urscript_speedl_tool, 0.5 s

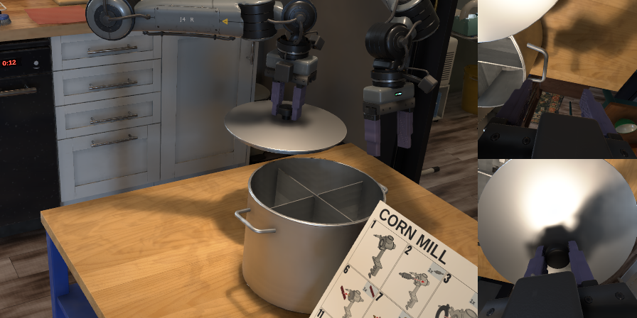R 135 532 1294, 0 100 1, -88 0 47, 35. L 338 558 1207, 13 97 -19, 84 0 55, 75. Base. Camera 805, 3 45 89, 100 -6 0

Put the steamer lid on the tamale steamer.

speedl(in_tool([0.179, -0.165, 0.008, 0.00, 0.00, 0.00]), a=5) # right
rq_move(255) # right
speedl(in_tool([0.007, 0.032, 0.000, 0.00, 0.00, 0.00]), a=5) # left
rq_move(52) # left
set_base([0.000, 0.000, 0.000])
